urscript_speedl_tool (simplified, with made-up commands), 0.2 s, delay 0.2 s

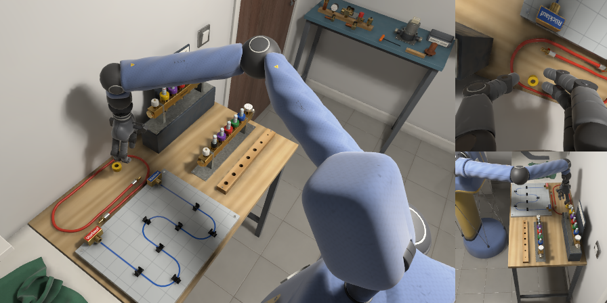R -283 997 856, -2 100 2, -24 1 -97, 45, tips 0 -34 176, 15 33 178, -15 33 178. Camera 1118, 7 75 66, 100 -9 0

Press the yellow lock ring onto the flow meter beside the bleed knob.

speedl(in_tool([-0.070, 0.023, 0.124, 0.03, -0.02, 0.56]), a=5)
rq_move(179)
set_thumb([0.000, 0.000, 0.000])
set_index([0.000, 0.000, 0.000])
set_middle([0.000, 0.000, 0.000])
